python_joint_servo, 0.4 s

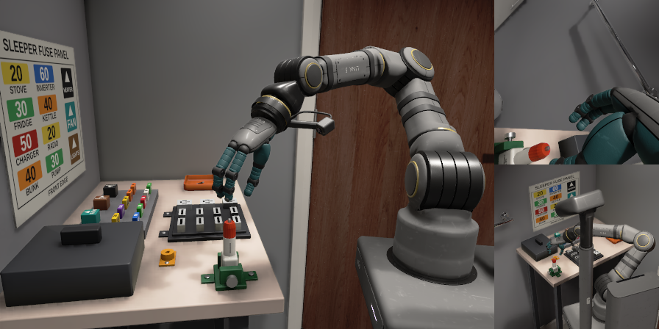R joints 89 49 119 129 145 -35 159, 399 147 1025, 23 9 -97, 45 87 19, 45, tips 13 10 105, 20 68 105, 5 68 105. Torso joints 496. Base. Camera 314 629 1188, 14 -96 -24, -99 -15 2
arm.servo_j([1.552, 0.856, 2.082, 2.246, 2.531, -0.605, 2.778])
arm.gripper.move(0.045)
arm.move_thumb(0.013, 0.010, 0.105)
arm.move_index(0.020, 0.068, 0.105)
arm.move_middle(0.005, 0.068, 0.105)
torso.move(0.496)
base.move(0.000, 0.000, 0.000)

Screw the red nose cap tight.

arm.servo_j([1.734, 0.971, 2.229, 2.397, 2.470, -0.496, 2.785])
arm.move_middle(0.005, 0.069, 0.105)
